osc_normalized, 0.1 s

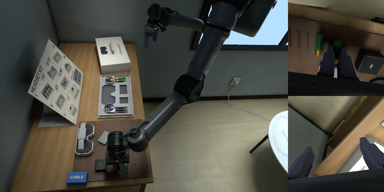R 463 11 200, 0 0 -100, 0 100 0, 94. L 158 734 39, 0 1 -100, 75 66 0, 13. Base. Camera -76 994 882, 33 -60 -73, -83 -55 8

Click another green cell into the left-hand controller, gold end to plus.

[0.000, 0.000, 0.000, 0.000, 0.000, 0.000, -1.00, 0.065, -0.093, 0.084, -0.010, 0.002, 0.133, 1.00, 0.000, 0.000, 0.000]
